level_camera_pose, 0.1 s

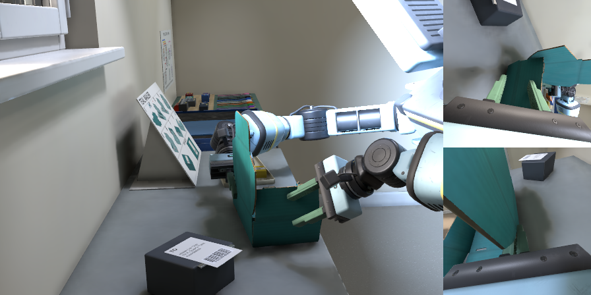R 21 408 1228, 12 48 -87, -99 0 -13, 2. L 132 359 969, -71 54 46, -10 -72 69, 45. Base. Camera 1282, -1 23 97, 100 4 0
R505602557512548413401500487002 L533590492429554546490428569045 B500500500

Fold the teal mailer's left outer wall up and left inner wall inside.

R506602557512549414401500486000 L530591501429554545490429570045
